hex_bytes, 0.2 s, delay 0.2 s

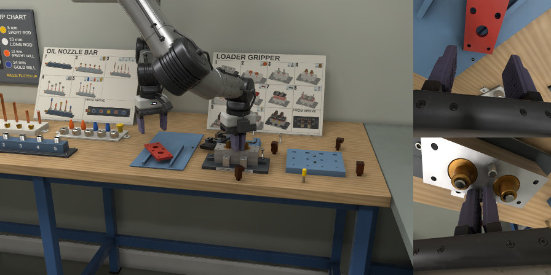R 91 500 1246, 0 100 0, 95 0 33, 7. L -176 482 1362, 0 100 0, -91 0 -42, 62. Base. Camera 573, 0 36 93, 100 0 0

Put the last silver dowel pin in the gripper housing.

800800800800800800D2C800800800800800800576800800800
